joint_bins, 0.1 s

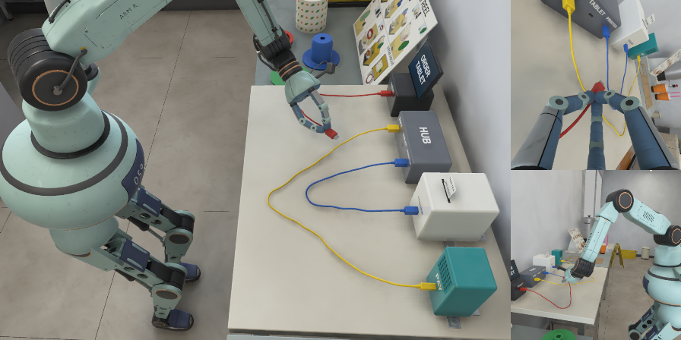R joints -34 54 96 98 -64 34, 531 130 69, 53 -67 -52, -53 -74 42, 2, tips 0 -10 146, 7 3 145, -8 6 147. Torso joints 281. Base. Camera 434 -619 812, -7 63 -78, 100 5 -5

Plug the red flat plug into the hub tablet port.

138 122 141 88 139 138 0 128 128 128 128 128 128 128 128 128 128 128 128 128
